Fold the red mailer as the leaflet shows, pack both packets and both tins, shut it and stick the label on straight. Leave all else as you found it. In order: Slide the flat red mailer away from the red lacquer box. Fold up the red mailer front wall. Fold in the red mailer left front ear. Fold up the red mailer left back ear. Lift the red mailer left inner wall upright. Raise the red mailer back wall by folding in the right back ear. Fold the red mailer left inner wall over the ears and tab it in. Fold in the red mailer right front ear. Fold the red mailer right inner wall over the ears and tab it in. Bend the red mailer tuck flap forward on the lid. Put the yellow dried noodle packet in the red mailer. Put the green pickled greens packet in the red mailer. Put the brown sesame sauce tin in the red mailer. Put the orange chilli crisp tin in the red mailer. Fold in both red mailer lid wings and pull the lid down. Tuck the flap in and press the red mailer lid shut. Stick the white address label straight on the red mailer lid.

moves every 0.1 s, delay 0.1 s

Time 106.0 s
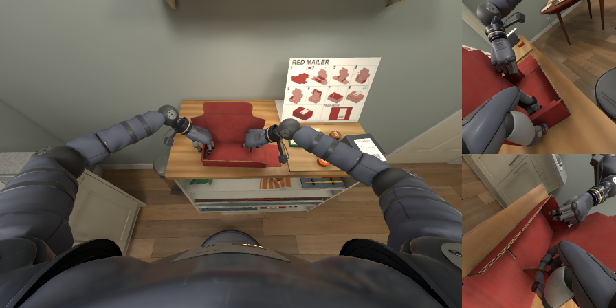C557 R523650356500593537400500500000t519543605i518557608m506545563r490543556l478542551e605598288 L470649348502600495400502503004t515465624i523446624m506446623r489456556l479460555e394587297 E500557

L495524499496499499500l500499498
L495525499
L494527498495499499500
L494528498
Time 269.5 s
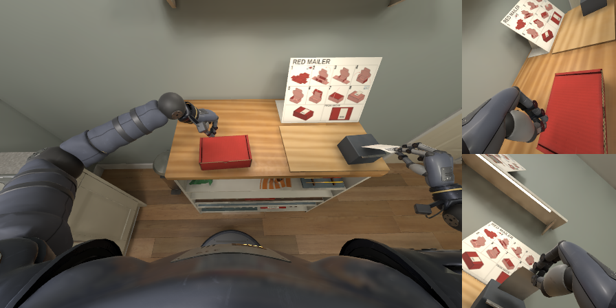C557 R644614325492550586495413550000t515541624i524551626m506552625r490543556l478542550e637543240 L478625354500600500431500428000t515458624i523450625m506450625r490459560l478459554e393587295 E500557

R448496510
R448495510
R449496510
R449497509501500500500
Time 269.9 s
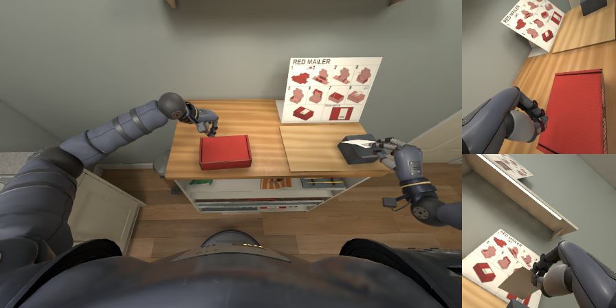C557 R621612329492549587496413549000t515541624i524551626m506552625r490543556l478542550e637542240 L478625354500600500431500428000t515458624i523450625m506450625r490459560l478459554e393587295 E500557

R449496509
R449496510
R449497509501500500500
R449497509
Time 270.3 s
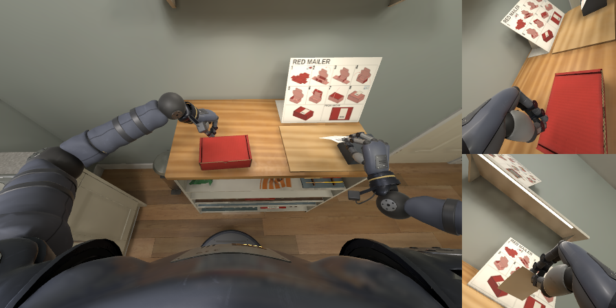C557 R598611334493548587496412548000t515541624i524551626m506552625r490543556l478542550e637549240 L478625354500600500431500428000t515458624i523450625m506450625r490459560l478459554e393587295 E500557

R449498508501500500500
R449499507502499500500
R449499506
R449500505501500500500e487549514
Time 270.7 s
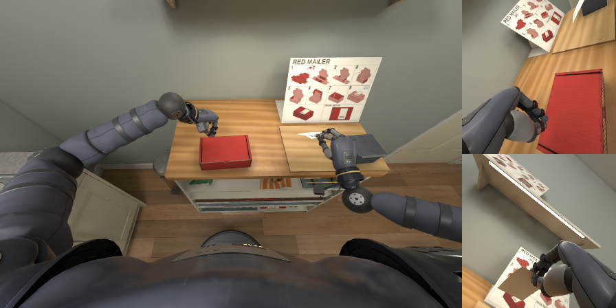C557 R575610337493546588496411546000t515541624i524551626m506552625r490543556l478542550e637566243 L478625354500600500431500428000t515458624i523450625m506450625r490459560l478459554e393587295 E500557

R448501504502500500500e483551517
R448501504502500500500e477552518
R448502503502500500500e472551518
R448502502502500500500
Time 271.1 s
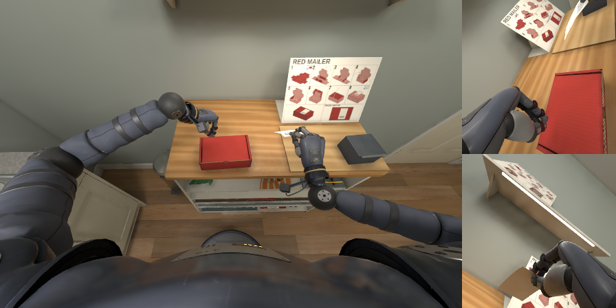C557 R552610339493544589496410544000t515541624i524551626m506552625r490543556l478542550e629589250 L478625354500600500431500428000t515458624i523450625m506450625r490459560l478459554e393587295 E500557

R448503502503500500500
R449503501503500500500
R448503501502499501500
R449504501502499501500t501510496i497492496m499493496
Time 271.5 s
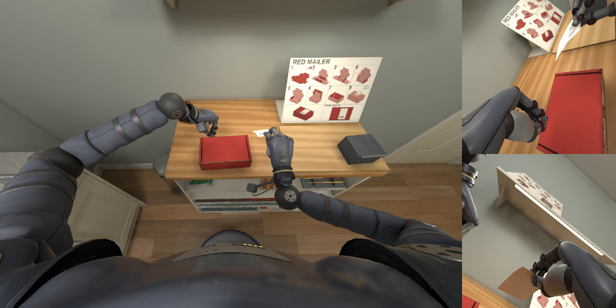C557 R529611340494541591497409540000t515541624i524551626m506552625r490543556l478542550e612610257 L478625354500600500431500428000t515458624i523450625m506450625r490459560l478459554e393587295 E500557

R452505501502500500500e457527515
R456506500502500500500e460521513
R463509499e465516508
R469512498e471512504
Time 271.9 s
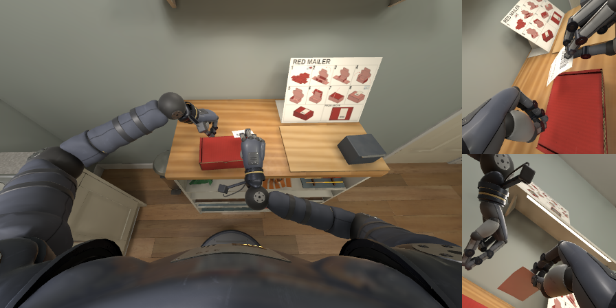C557 R509614340493538592497407538000t515540624i523550625m505552624r490543556l478542550e593623264 L478625354500600500431500428000t515458624i523450625m506450625r490459560l478459554e393587295 E500557

R473513497
R477513497
R487513499500500500500
R496512500
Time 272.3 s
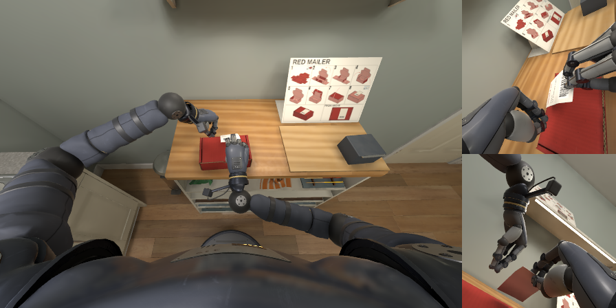C557 R497620340493538592497407538000t515540624i523550625m505552624r490543556l478542550e581627265 L478625354500600500431500428000t515458624i523450625m506450625r490459560l478459554e393587295 E500557

R501507500
hold
hold
hold
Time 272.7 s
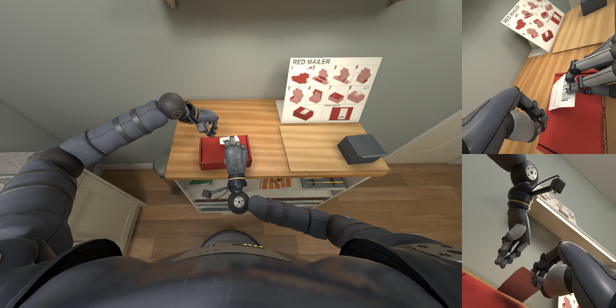C557 R497622340493538592497407538000t515540624i523550625m505552624r490543556l478542550e580628264 L478625354500600500431500428000t515458624i523450625m506450625r490459560l478459554e393587295 E500557

R499501501500502502500
R499504501500504504500 L502501500
R499507498500503503500i498493498 L513504502
R500509495 L525508505500501500500
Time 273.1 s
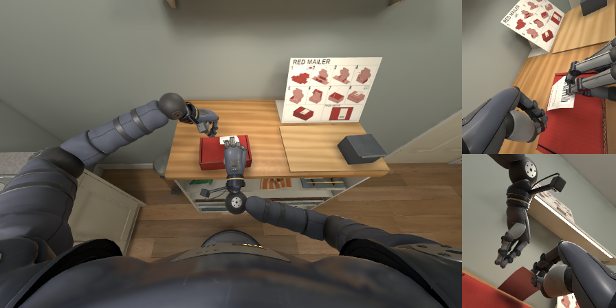C557 R497623340495538593502407538000t515540624i523550625m505552624r490543556l478542550e578629264 L479626354500600500431500428000t515458624i523450625m506450625r490459560l478459554e393587296 E500557

R501512494 L530511506500502500500
R502513493 L528511506500502500500
R501514493 L521512504
R500513494e500501498 L514512502501501500500t500496499
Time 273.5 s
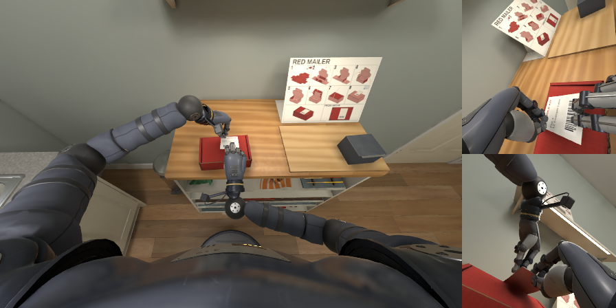C557 R497629337495538593502407538000t515540624i523550626m505551624r490543556l478542550e577630261 L491630356500600500429500430000t515458624i523450625m506450625r490459560l478459554e403590300 E500557

R499512495e500501500 L510513500
R500510496e499501499 L507512500500500500500
R501506498 L505510501
L502508500
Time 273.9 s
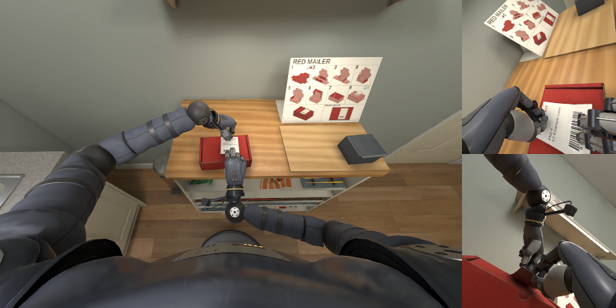C557 R497633335495538593502407538000t515540624i523550626m505551624r490543556l478542550e577630260 L496636357500600500428500430000t515458624i523450625m506450625r490459560l478459554e408593302 E500557

L500507500
L499508500
L498511500t502481492i498509496m500508495r500500501l501501501
L498513500t505466482i495516492m499515491r500500499l501500500
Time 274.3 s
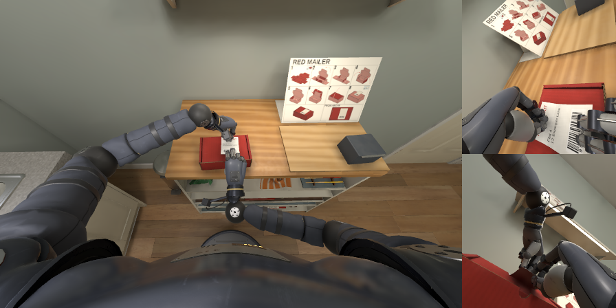C557 R498634335495537593502407538000t515540624i523550626m505551624r490543556l478542550e577630261 L496637357501600501428501430000t515458624i523451625m506451625r490459560l478459554e408594302 E500557

L498513499t507459474i494520489m498519488r500499498l500500498
L498513498
Li493517490r500499497l500499498
Lt507465476i494518490m498517488l500499498
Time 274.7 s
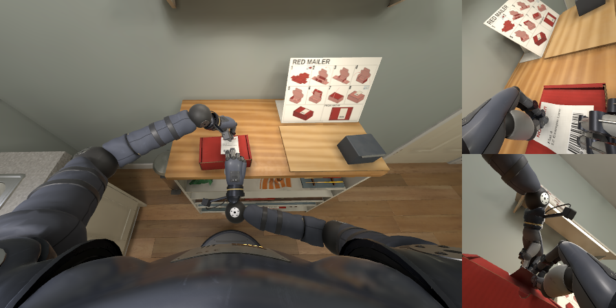C557 R497634335495537593502407538000t515540624i523550626m505551624r490543556l478542550e577630261 L496637358501600501428502430000t515453622i523453624m506453624r490458559l478459553e408595302 E500557

Lt505470482i495514493m499514491
Lt505471483
Lt505472484i495513493m499513492l501500500
Rt500511496m500495497 Lt505473485l501500501
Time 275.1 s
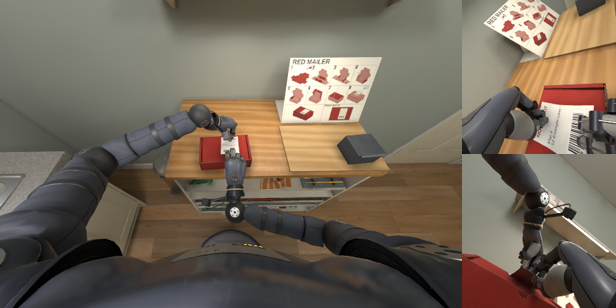C557 R497634335495537593502407538000t515540624i523550626m505551624r490543556l478542550e577630261 L496637358501600501428502430000t515453622i524453624m505453624r490458557l478459551e408595302 E500557

Li495512494
Lt503477487i496509496m499510494r499499498l500499499
Lt504475485i495509495m499511493
R501500501500499500500 Lt504472484i494511494m499513492r500499499l500500499
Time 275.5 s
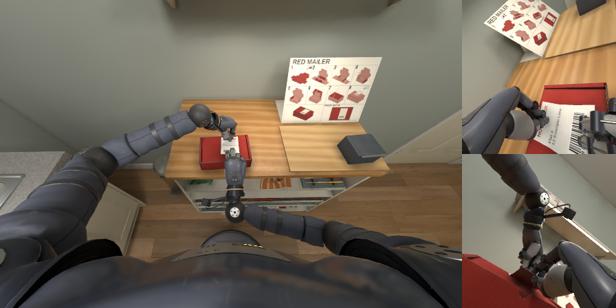C557 R497634335495537593502407538000t514540624i523550626m506551624r490543556l478542550e577630261 L496637358501600501429502430000t516453622i525454624m507452624r490457556l478458551e408595302 E500557

R502500501500498500500 Lt506464476i493517490m497518488
R503500501500497500500 Lt507464476i495519489
R504500501500496500500 Lt506467478i494516491m499517489
Li494516491
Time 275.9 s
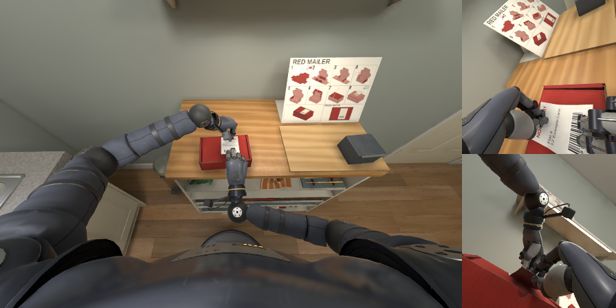C557 R498633335492537592501407537000t514540624i523550626m506551624r490543556l478542550e579629261 L497638358501600501428502430000t515451621i523454624m505452623r490457556l478458551e408595302 E500557

Lt505471481i496514493m498515491
Lt503478486i497510495m499511493r499499498l500499498
Lt501485491i499506497m498507496
R500501501 Lt499494496i500502500m498503499r500499498
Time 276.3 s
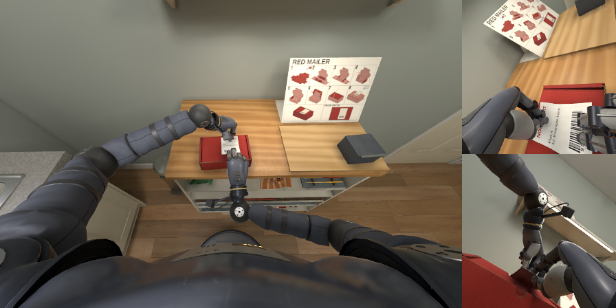C557 R498633335491537592500407537000t514540624i523550626m506551624r490543556l478542550e581629261 L496638358501600501428502430000t516451621i525455623m506452623r490456555l478458550e408595302 E500557

Lt498500499i500497502m499500501r500499498l500499499
Rt500505499i499496499m500497499 Lt498508502i502494503m502496503r500499499l500499500
Rt499500500i500499500m500499500 Lr500501502l501501503
Rt500499500i500502500m500502500 Lt497506501r500502504l501502504
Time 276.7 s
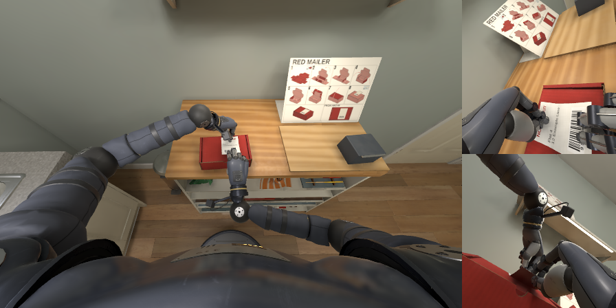C557 R499634336491537592500407537000t514539624i523551626m506551624r490543556l478542550e581629261 L496638358501600501428502430000t515451620i524454624m504453624r490456554l477457549e408595302 E500557

Rt500498500i500504500m500503500 Lr500502505l501502504
Rt500497500i500505500m500505500 Lt496506501i503494502m499496502r500501504l501502503
Rt500493500i500513501m500507501r500499502l500499501 Ll501501502
Rt501492500i501514501m500507501r500497503l501498505 Lt495506501i504494502m499496503
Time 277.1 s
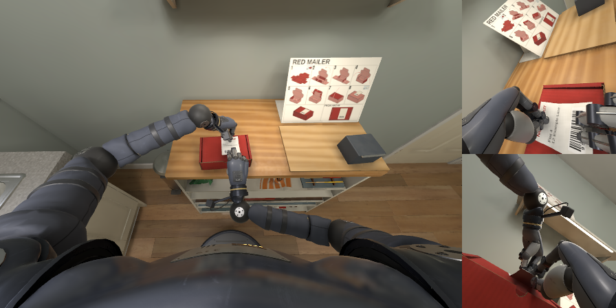C557 R498634335491537592500407537002t514536624i522551626m506555624r490543556l478542550e581629261 L496638358501600501428502430000t515451619i524455624m504453623r490458559l478460553e408595302 E500557

Rt501492500i501512500r500498506l500499504 Li504493502r500500501l500500501
Rt501494500i501503499r500499504l501498504 Lt495506501
Rt501496500m500501500l500499504 Lt495506501m499495503
R500500501499501502500r500500502l501499504
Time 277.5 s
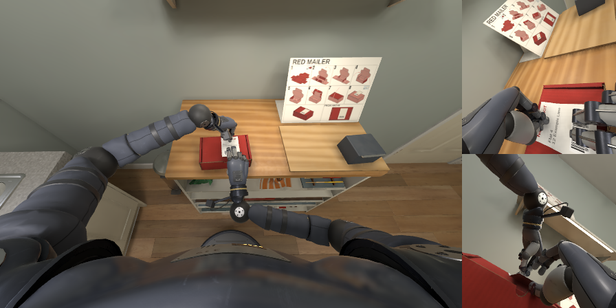C557 R498634335491537592500407537020t514527624i523563626m506561625r490541561l478539555e581629261 L496638358501600501428502430000t515452619i525456624m504454623r490458560l478460555e408595302 E500557

R500499501499503507500t502500500 Li505492503
R500499501499504511500t501501500r500500502 Lm499494504
R499499501499504512500t502502500r500500502l500500501
R499500499499503507500t502502500r500500502
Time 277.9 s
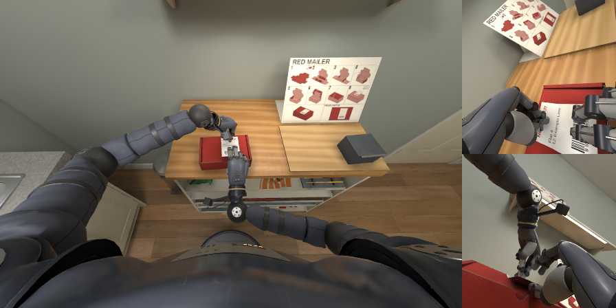C557 R499633335490537592513408538020t514526624i524562626m506562625r490541563l479539559e579630260 L496638358501600501428502430000t515452618i525455624m504454623r490458560l478460555e408595302 E500557

R500500496500500500500t502502500r500500502
R500500492500498495500t503502500
R500499488500498494500t502503500
R501498483500498496500t501504499 Lm499493504
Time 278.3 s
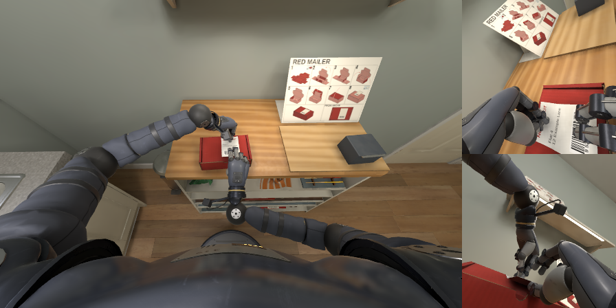C557 R499633334491537592512408538020t516527625i524562626m506562625r490540566l479539559e578630258 L497638357501600501428501430000t515453619i525455624m504455623r490458560l478460555e408595301 E500557

R501496477500498497500e509498493
R502497484t499503500
hold
hold
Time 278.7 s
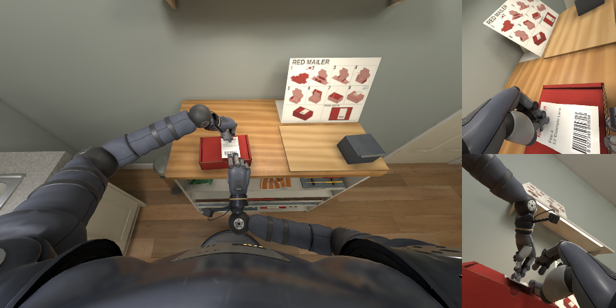C557 R499632327490537592508408538016t516531624i524562626m506562625r490540566l479539559e581630257 L496638358501600501428501430000t515453618i525455624m504455623r490458560l478460555e408595302 E500557

R500501502t499500500
hold
R506500502t499505500i500494500m501495500 Lm498493504
R518498502 Lt495506501
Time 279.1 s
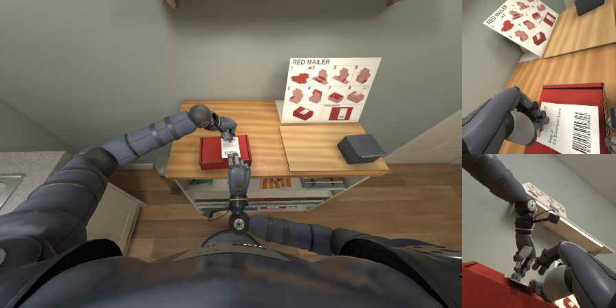C557 R500631326490537592508408538015t515531625i524562626m506561625r490540566l479539559e581630256 L496638358501600501428501430000t515453618i525455624m504454624r490458560l478460555e408595302 E500557

R524497504498498499500t500505500i500493500m500495500
R523497508497496498500t500505500i500493500m500495500
R519498514496494496500t500505500i500494500m500495500
R514501519493491495500t500505500m500495500
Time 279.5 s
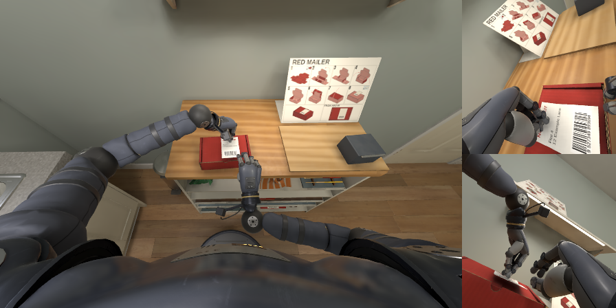C557 R509630328487540591504409541001t515538625i524554626m506555626r490540566l479539559e591626256 L496638358501600501428501430000t514453618i525455624m503455623r490458560l478460555e408595302 E500557

R512502523492489494500t500503499i500496498m500498499
R510502524491488494500t501507497i499495498m499496498r500500499l500500499e528475518
R509503522490489494500t501512495i498494497m499494497r500500497l501500497
R507504518489491494500t501505499i499498500m500498500
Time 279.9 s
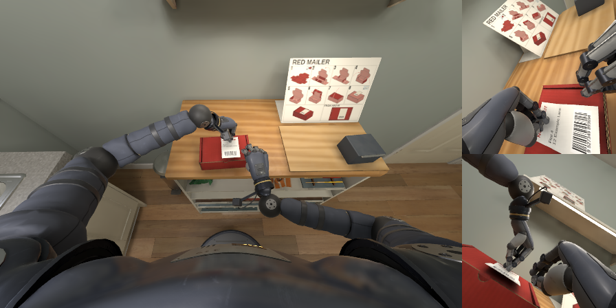C557 R514631337477552582489415551000t515542624i524550625m506551625r490540565l479539559e603617261 L496638358501600501428501430000t514453618i525455624m503455623r490458560l478460555e408595302 E500557

R504506513488494494500m500499500r500500497l501501497
R501509508486497495500t501503499r500500497
R500510504488499496500t500503499r499501498
R500510502i500499499
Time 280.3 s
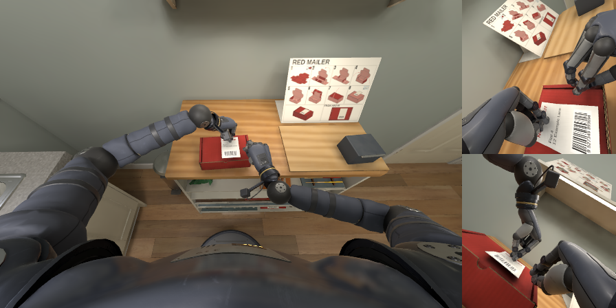C557 R515635341476569569478427565000t515542624i523550626m506551625r490541561l479540555e609610267 L496638358501600501428501430000t514453618i525455624m503455623r490458560l478460555e408595302 E500557

R500510502t501504499i500499499 L498510500i504492503
R500510502 L500507499
R500507502 L499504498
Rt501505499i500499500m500498499r500500501 L496503498
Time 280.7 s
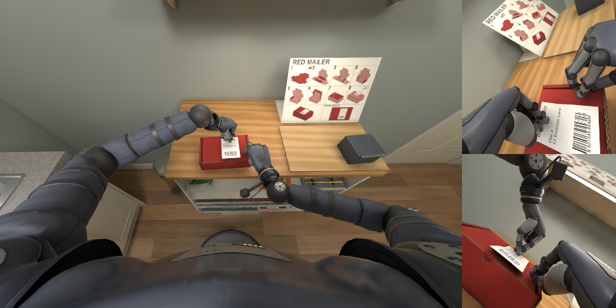C557 R515638340477570567477429566000t514543624i523549625m506551625r490541561l479540555e609610267 L496638357500600501428501430000t514453618i525454624m503454624r490458560l478460555e409595302 E500557

R500505502t502509497i499497498m500495497r501500500 L492503499
Rt502510496i499496498m500494497r500501498l500501498 L487503499i500499500
Rt501509496 L489504500i498501500
Rt501507497i499497499m499495498r499501497 L499504501t498494499i497504499m499501500
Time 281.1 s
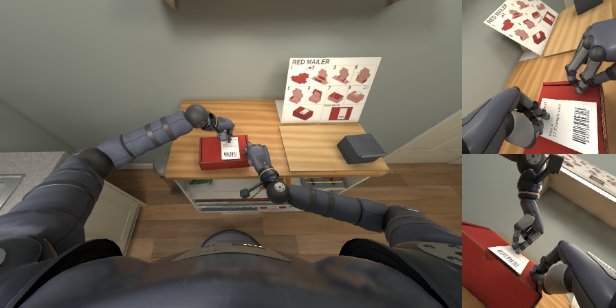C557 R515638340476570567477429567000t515544623i524549625m507551625r490542560l479540554e608610267 L493637356500600501428501430000t511458619i527450626m502450626r490458560l478460555e406594301 E500557

Rt501508497i499497499l500500499 L508504502t501478490i496510496m499508495
Rt502509496i499497498m499495497l500500499 L515504502t502473486i494514493m501513492r500500498l500499498
Rt502510495i499496498m499494497r500501498l500501498 L519504502t500483491i497507497m499506496r500499497l501499498
L520503502t498494496i500498501m499504499l501499498
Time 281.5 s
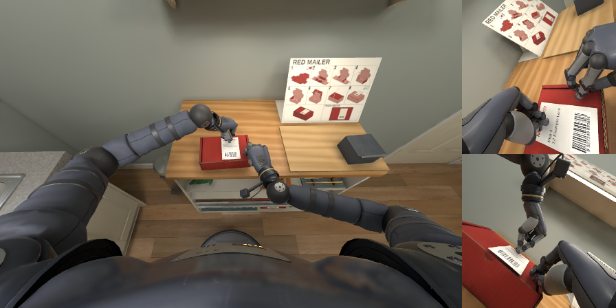C557 R515638340477571567477429567000t514544623i524548625m506551625r490542558l478541553e609610266 L498637357500600500428500430000t514452619i523458622m505450625r490458559l478459554e409595302 E500557

Rt501506497i500499499m500497498r500501498l500501498 L515503502t495502499i501495502m497500501r500499497l500499498e512499506
Rt500499500i501503501m501500500 L507503501t496508502i501494502m500497503
Rr500500501l501499501 Lr500500499
Rt500501499i500501500m500499500r500499503l501499503 L501503500m500496503r500501502l501501502
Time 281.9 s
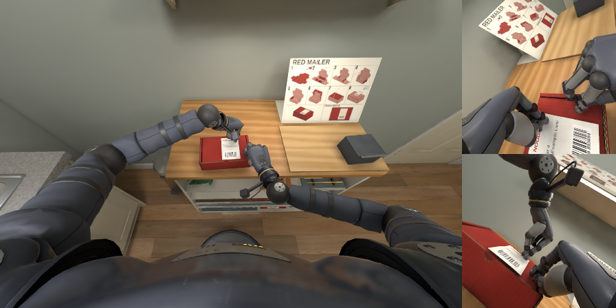C557 R515638340477570567477429567000t514544622i525549625m506552625r490543556l478542551e608610266 L502638357500600501429500430000t513454618i524455624m502451625r490457556l478458551e414595304 E500557

Rt501507497i499498499m499496498 Lr500501503
Rt501510496i499497498m499494497r500500501l501500500 L501504495l501501503
Rt501509496r500501498l500500499 L501504487i502495501r500501502
Rt501505498i500500499m500497499l500501498 L501505482m500497502
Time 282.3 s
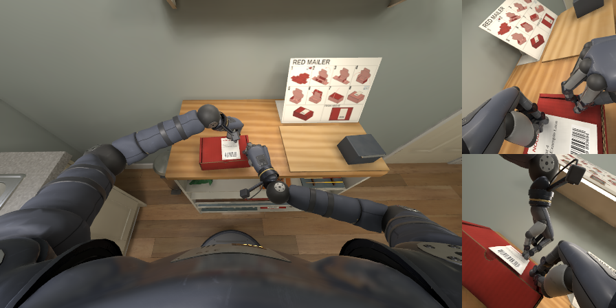C557 R515639340477571567477429567000t514545622i524548625m505551625r490542558l479541553e608610266 L503637356500600501429501430000t512454618i524455624m502450626r490458559l479459554e413595304 E500557

Rt500498501i501504501m500501501r500501498 L499506481
Rt500498500r500499500l501500500 L495506484t498502501m500499501
Rr500499502l501499502 L488506489
Rt500503498i501500499m500497498r500499503 L483506493
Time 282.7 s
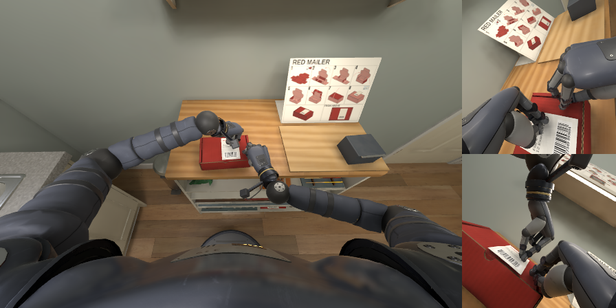C557 R515639340477571567477429567000t514544622i524549625m505552626r490542557l479542552e608610266 L502637349500600501428501430000t509457620i524454624m502448627r490459560l479459554e411597301 E500557

Rt500508497i500498499m500494497r500500501 L479507496t501485494i499504498m499508496r499500501l500501501
Rt500508497i500498499r500501499l500500499 L478507497t503471484i496511494m499516490r499500500l500501500
Rt499500500i501503501m500499500r500501497l500500498 L479506496t504468481i496512493m499516490r500499497l500500498
Rt499497501i501505501m501500500r500500498 L484506492t502477487i499506496m499515492r500499497
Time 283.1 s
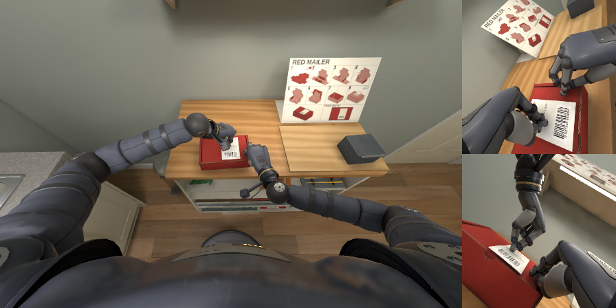C557 R515639340477571567477429567000t514545621i525547625m505551625r490542558l479541553e608610266 L494637348501600501428501430000t510452618i520459622m507447626r490459560l478460555e404596298 E500557

Rr500499501l500500501 L491507486t501487492i502501499m492511495r500499497l501499498
Rt500502499i500501500m500497499r500499502 L496507482t501495497i504497502m493507498r500499497l500499498
Rt501507497i500498499m499495497 L499507480t501503501i506493504m494503500l500499498
Ri500498499r499501499l500500499 L503507484t503507502i504492504m502501501r500499498l500499498
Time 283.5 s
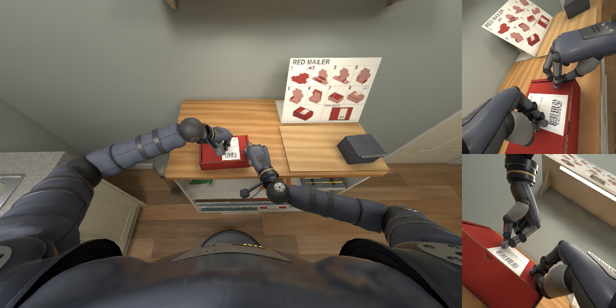C557 R515639340477571567477429567000t514545621i525548625m505551625r490542558l478541553e608610266 L491637342501600501428501430000t506452617i522458622m500446627r490458556l478459552e399596295 E500557

Rt500499500i501503501m500499500r500501497l500501498 L509507489r500500501l501500500
Rt500499501i501503501m501499500r500501499l501500499 L515506494i500498501r500500503l501501502
Rt501505499i499500499m501496498 L519506497r500501503l500501503
Rt502509498i498497498m501494497 L520505500i499500500r500501503l500501503e516503509
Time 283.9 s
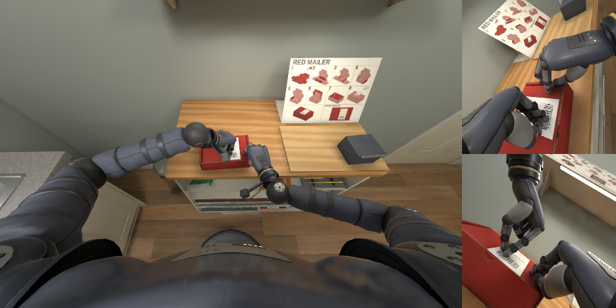C557 R515639340477571567477429567000t513545621i525549625m505551626r490543557l478541552e608610266 L496638338500600501429501430000t509458619i525451625m503451626r490458557l479459552e402598295 E500557

Ri498497498r500500499l500501500 L520505501
Rt502509497i499497498l500501499 L516505501
Ri499497498m500493496 L508504500
Rt502509497 Lm499495503r500500501
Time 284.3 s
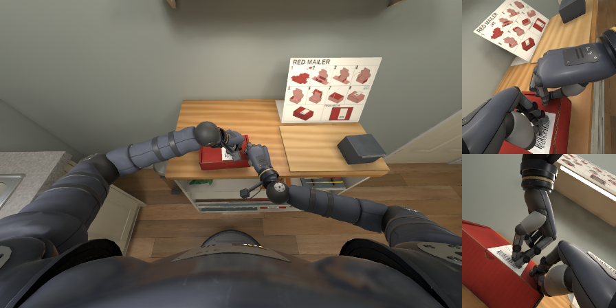C557 R515639340477571567477429567000t514546621i524547625m506552626r490543556l478542551e608610266 L503638339500600501429500430000t510459619i524451625m503452625r490459560l478460554e409599299 E500557

Ri498497498
Lt500501500
R501494501t502506498i499500499m500496497l500500501 L501498500t500503500i500498500m499493503l500500501
R501482501t502490502i501512502m500509500r500499502 L501486500t500515502i501487502m499482505r500500502l500500502
R501474501t501473503i502526502m501523501r500498507l500499504 L500476501t501527503i502474502m499473503
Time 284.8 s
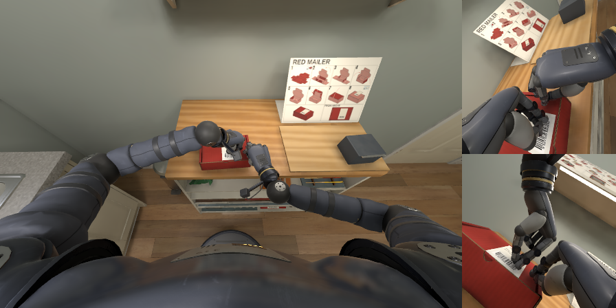C557 R515637340477571567477429567000t514546622i524548625m507553626r490543556l478542551e609610266 L503637338500600500429500430000t510460619i524451625m502447628r490459561l478460555e409599299 E500557

R501472500t501468502i501528501m501526500r500498508l501498505 L498472500t502527502i502473500m500475500l500500502
R506473502i502525499m500519500 L491474500t502517501i501482499m501482498r500500502
R514473507i500521498m499509499r500500504l500499502 L482481499t502507501i500481498m502492497l500500502
R526476512t500496500i500520497l500500502 L469487501t502501501i499486498m503498498r500500502
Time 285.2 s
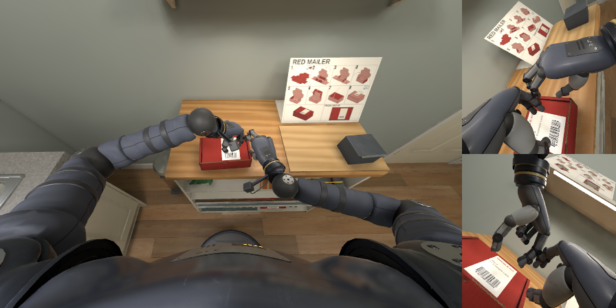C557 R518625341477571567477429567046t515516624i524574626m507579626r490540564l479540556e612606268 L500625339501600500429501430051t512488622i525425626m502419628r490459563l478460557e407594301 E500557

R536481515i499506499l500500502 L459489504i499495499
R539482516i500500501 L454490504t501499501i499502501m502501499r500501501
R540482516i500495502l500500501 L453491503t501499501i500504501r500501501l501501501e462482478
R531486512 L453492503i500503501r500501501
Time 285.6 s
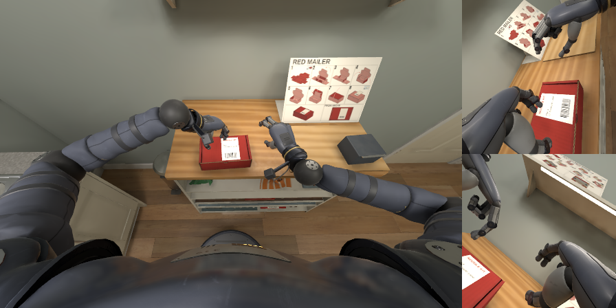C557 R533616348477571567477429567054t515513624i524583625m506581625r490540566l479540558e622593266 L482620340500600500428500430055t513488623i524417625m505419626r490459565l478460558e394589294 E500557

R515493506l500499501 L454492505
L454492505t501499501i500501500m501501499
L453491505
L453492504
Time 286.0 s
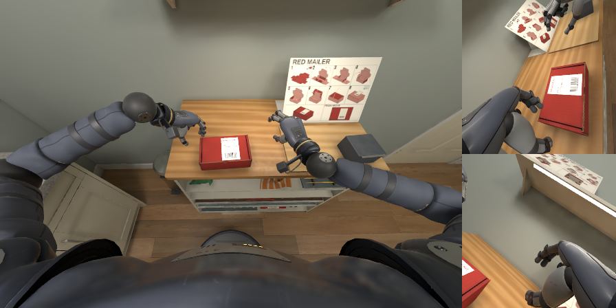C557 R540613350477571567477429567052t515513624i523580626m506581625r490540566l478539559e627586263 L462617342500600500428500430053t514487624i524420626m506420625r490460566l479461559e379581283 E500557

L454492503
L465493503
L484496502
hold
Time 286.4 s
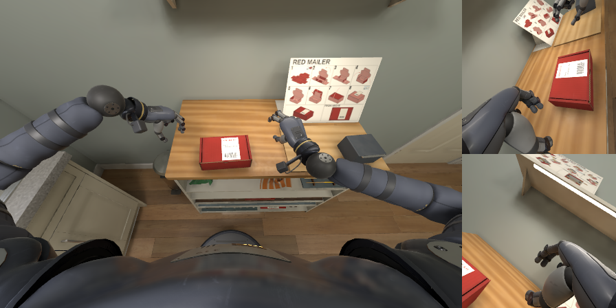C557 R540613350477571567477429567052t515513624i523580626m506581625r490540566l478539559e627586263 L445613344500600500428500430052t515487625i524420625m507420625r490460566l479461559e371574273 E500557

hold
hold
hold
hold
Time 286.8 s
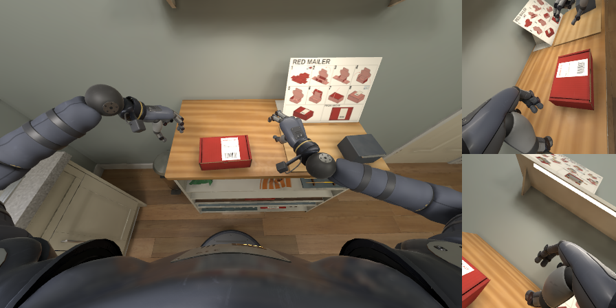C557 R539614350477571567477429567052t515513624i523580626m506581625r490540566l478539559e627586263 L444613344500600500428500430052t515487625i524420625m507420625r490460566l479461559e370574272 E500557

hold
hold
hold
hold
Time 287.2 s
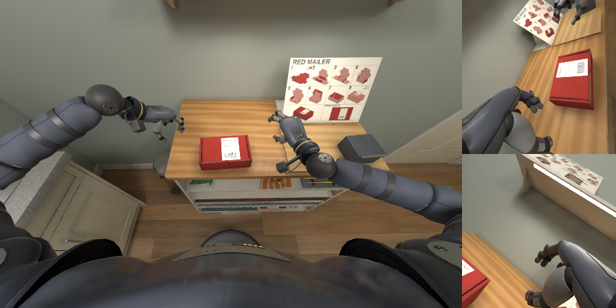C557 R539614350477571567477429567052t515513624i523580626m506581625r490540566l478539559e627586263 L444613344500600500428500430052t515487625i524420625m507420625r490460566l479461559e370574272 E500557

hold
hold
hold
hold
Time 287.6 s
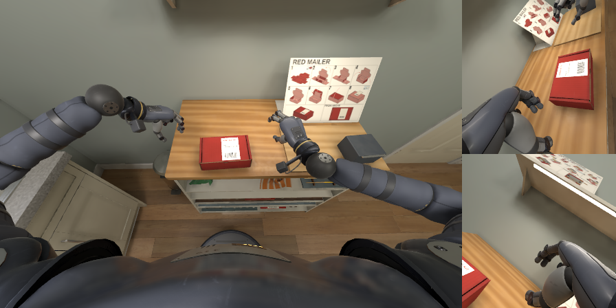C557 R540613350477571567477429567052t515513624i523580626m506581625r490540566l478539559e627586263 L445613344500600500428500430052t515487625i524420625m507420625r490460566l479461559e370574272 E500557

done
